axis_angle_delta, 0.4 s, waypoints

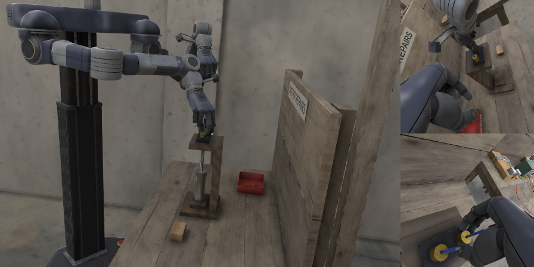R 511 162 307, 0 0 -100, 97 -24 0, 20, tips 14 29 124, 24 63 125, 6 65 125, -10 42 58, -22 41 52. L 313 326 432, 0 0 -100, -86 52 0, 6, tips 15 -32 124, 15 -61 125, 6 -44 74, -9 -40 66, -22 -39 59. Base. Camera 1285 -613 642, -68 67 -30, 68 73 6

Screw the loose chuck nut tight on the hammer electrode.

right position: 0.0 -0.1 0.0; rotation: 0.00 0.01 1.00 26.6; gripper: 0.1; thumb: 0.1 0.5 0.1; index: 0.0 -0.3 0.1; middle: 0.0 -0.4 0.1; ring: 0.0 -0.1 0.8; little: 0.1 -0.2 0.7
left position: 0.0 0.0 0.0; rotation: 0.90 -0.34 0.28 0.1; thumb: 0.0 -0.1 0.0; index: 0.0 0.0 0.0; middle: 0.0 0.0 0.0; ring: 0.0 0.0 0.0; little: 0.0 0.0 0.0
base: 0.0 0.0 0.0
